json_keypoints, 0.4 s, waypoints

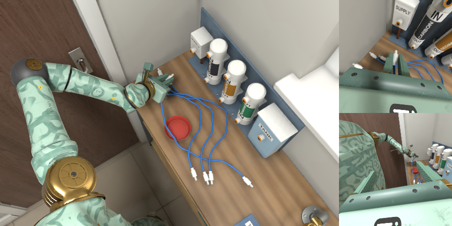R 309 -88 366, -21 98 -7, 98 21 3, 110. L 429 536 138, 74 36 -58, 43 -90 -1, 14. Base. Camera 248 21 1103, 12 37 -92, 90 -43 -6
{"right": {"points": [334.2, -205.4, 374.8, 246.0, -101.8, 364.6, 373.0, -74.7, 368.2]}, "left": {"points": [340.3, 493.1, 207.5, 435.9, 520.4, 138.2, 421.4, 551.1, 138.7]}, "base": [0.0, 0.0, 0.000]}

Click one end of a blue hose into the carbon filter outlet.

{"right": {"points": [334.6, -205.3, 374.6, 246.3, -101.8, 364.5, 373.4, -74.6, 368.0]}, "left": {"points": [397.7, 495.6, 162.8, 496.0, 501.8, 93.4, 492.9, 521.6, 93.8]}, "base": [-0.2, 0.0, 0.000]}
